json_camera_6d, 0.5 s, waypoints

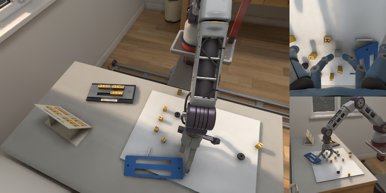R 179 198 708, 8 56 82, -37 78 -50, 126, tips 18 -98 131, 18 104 128, -18 19 147, -18 -19 147. Camera 758, -8 -57 -82
{"arm": {"position": [0.179, 0.198, 0.708], "rotation": [0.924, 0.269, -0.271, -0.374, 0.782, -0.498], "gripper": 0.126, "thumb": [0.018, -0.098, 0.131], "index": [0.018, 0.104, 0.128], "middle": [-0.018, 0.019, 0.147], "ring": [-0.018, -0.019, 0.147]}}

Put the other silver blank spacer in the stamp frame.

{"arm": {"position": [0.180, 0.205, 0.720], "rotation": [0.924, 0.269, -0.270, -0.373, 0.782, -0.499], "gripper": 0.126, "thumb": [0.018, -0.098, 0.131], "index": [0.018, 0.104, 0.129], "middle": [-0.018, 0.019, 0.147], "ring": [-0.018, -0.019, 0.147]}}
